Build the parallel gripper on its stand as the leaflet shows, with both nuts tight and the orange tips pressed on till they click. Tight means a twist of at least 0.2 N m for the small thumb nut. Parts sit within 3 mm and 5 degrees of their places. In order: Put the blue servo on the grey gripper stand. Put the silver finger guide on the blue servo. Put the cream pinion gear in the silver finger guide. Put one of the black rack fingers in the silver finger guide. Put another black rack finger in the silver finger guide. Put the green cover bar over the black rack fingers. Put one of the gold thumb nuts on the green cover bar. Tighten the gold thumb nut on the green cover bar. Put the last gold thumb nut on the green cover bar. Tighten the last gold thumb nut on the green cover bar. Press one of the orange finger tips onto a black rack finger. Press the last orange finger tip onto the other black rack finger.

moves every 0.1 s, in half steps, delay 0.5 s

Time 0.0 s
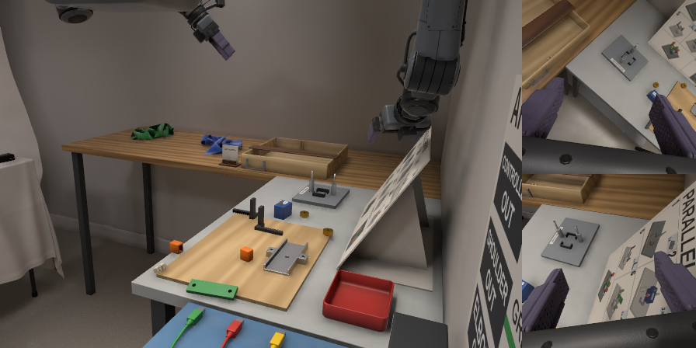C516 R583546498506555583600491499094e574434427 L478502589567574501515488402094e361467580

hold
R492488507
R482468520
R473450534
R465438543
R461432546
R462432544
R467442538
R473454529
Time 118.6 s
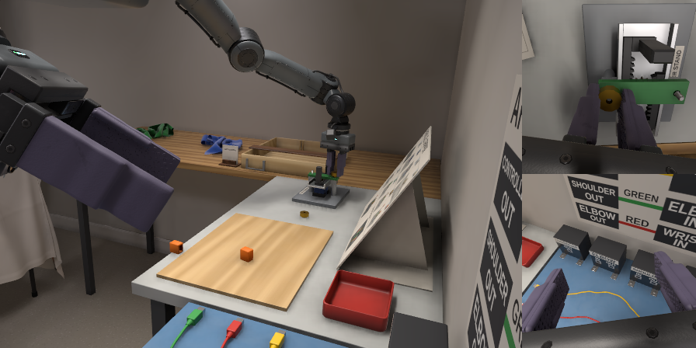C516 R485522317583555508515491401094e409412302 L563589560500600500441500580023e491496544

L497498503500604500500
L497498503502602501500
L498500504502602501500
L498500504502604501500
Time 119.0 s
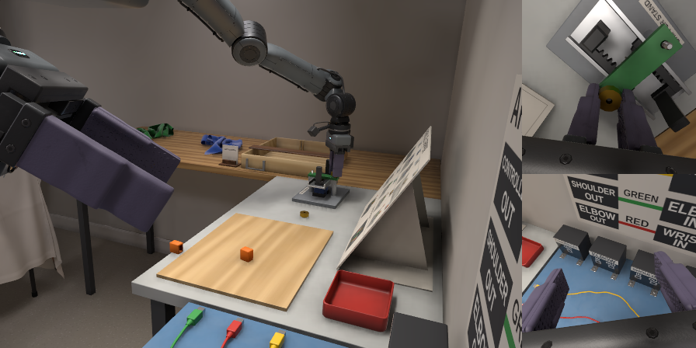C516 R485522317583555507515491401094e409412302 L563589560500600499515500599023e494492545

L497500505502604501500
L497500505503604499500
L499500506503602499500
L500500504503602499500
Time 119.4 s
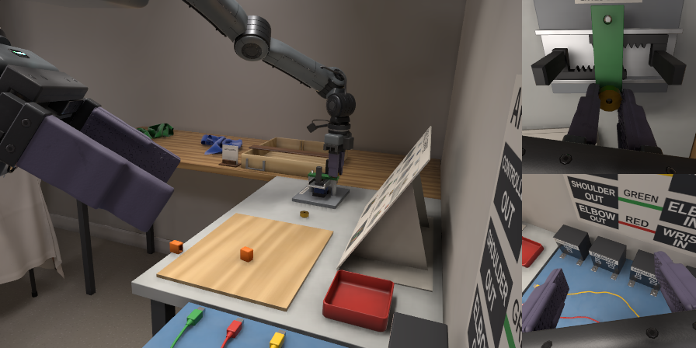C516 R485522317583555507515491401094e409412302 L563589560500600499575501567023e496489546

L500500504503602499500
L500500504503604499500
L502500505501604498500
L502500505501604498500
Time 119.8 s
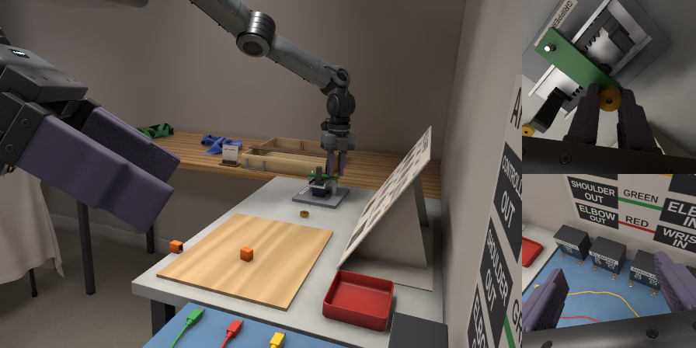C516 R485522317583555507515491401094e409412302 L562589560500600499600500494023e498486546

L502500505501602498500
L503500503501604498500
L503500503501604498500
L503500503501604498500
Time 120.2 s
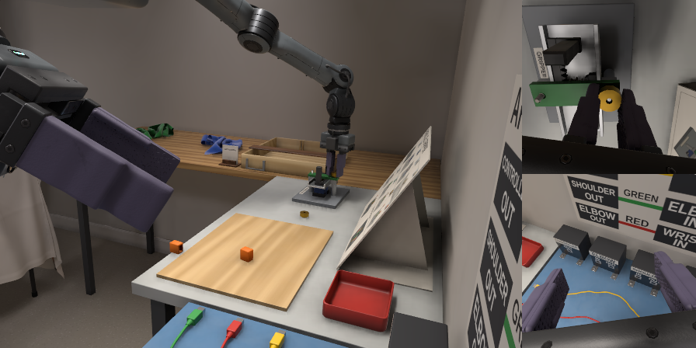C516 R485522317583555507515491401094e409412302 L562590560500600500566500425023e500484546

L504500502501604498500
L504500502501604498500
L504500502501604498500
L502500501501606498500
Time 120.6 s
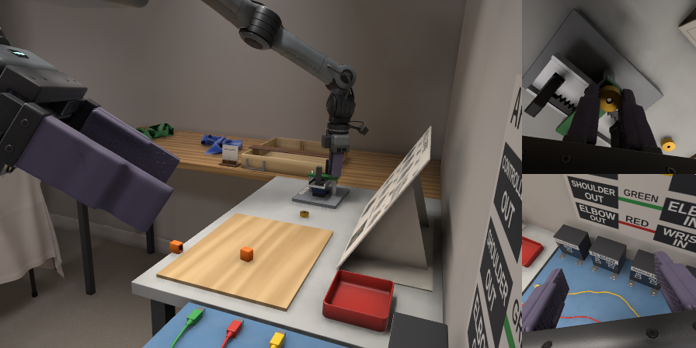C516 R485522317583555507515491401094e409412302 L562590560500600500493500400023e501482547

L504500500501608498500e510476507
L503500499501606498500e516466508
L500500500500578500500
L499500502500536500500
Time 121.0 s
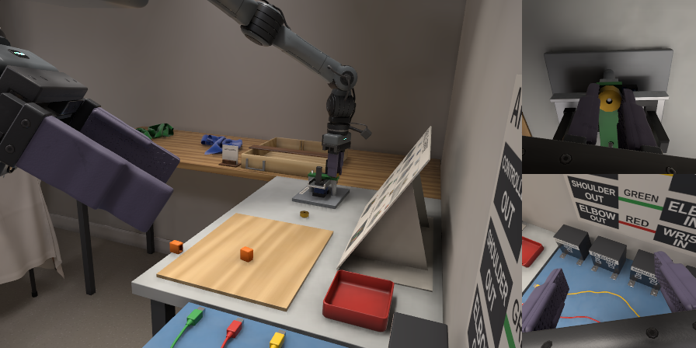C516 R485522317583555507515491401094e409412302 L562590561500600500419500441024e502479547

hold
hold
L501500498500500500514
hold
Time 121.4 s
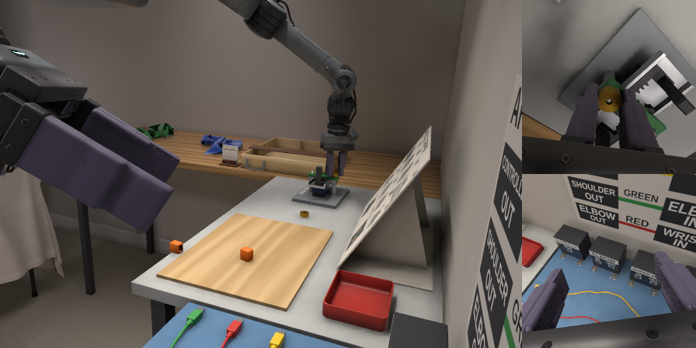C516 R485522317583555508515491401094e409412302 L562590561500600500400500502024e504474548

hold
hold
hold
hold
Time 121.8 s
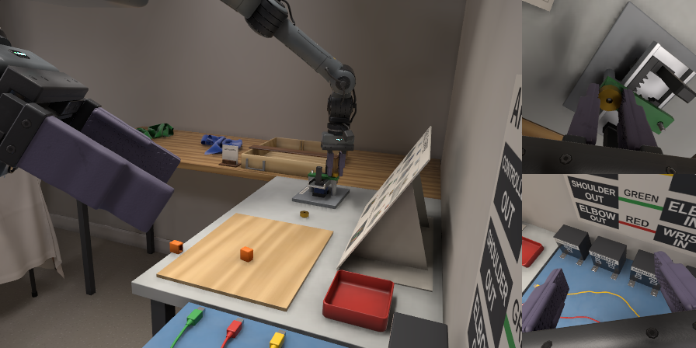C516 R485522317583555508515491401094e409412302 L562590561500600500400500504023e504474548

L500494500
L500474500e496472522
L499452497500498500503e493452539
L492438490500492500500e486440549
L479440470500484500510e476444551
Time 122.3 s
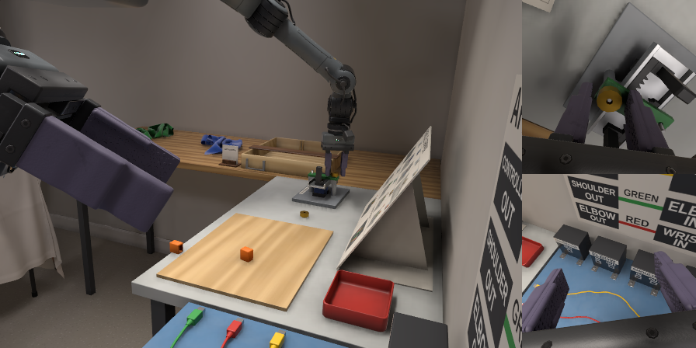C516 R485522317583555507515491401094e409412302 L562590561500600500400500504038e504474548

L460462444500478500500
L444490421499472502500
L438508411499470502500
L440516410500468500500
